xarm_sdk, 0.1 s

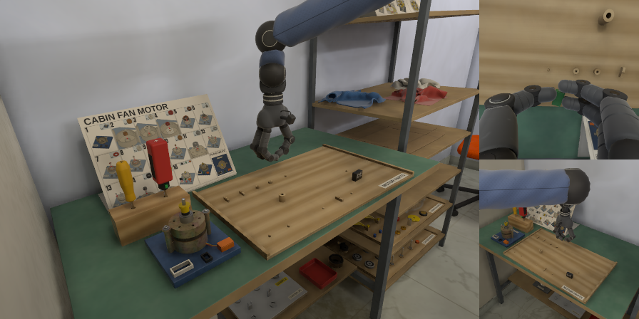R 860 -295 77, 0 0 -100, 3 100 0, 5, tips 0 -16 158, 15 8 159, -15 16 160. Base. Camera 193 267 445, 78 -50 -39, -56 -82 -7
arm.set_servo_cartesian([859.8, -295.1, 76.8, 179.9, -0.3, 178.4])
arm.set_gripper_position(27)
arm.move_thumb(0.0, -15.7, 158.4)
arm.move_index(15.2, 7.7, 159.2)
arm.move_middle(-15.2, 15.7, 160.0)
base.move(0.0, 0.0, 0.0)

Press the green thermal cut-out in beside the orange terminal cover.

arm.set_servo_cartesian([856.3, -302.1, 79.1, 179.9, -0.4, 160.4])
arm.set_gripper_position(0)
arm.move_thumb(0.0, -13.2, 157.1)
arm.move_index(15.2, 8.2, 159.2)
arm.move_middle(-15.2, 13.4, 159.4)
base.move(0.0, -0.1, 0.0)
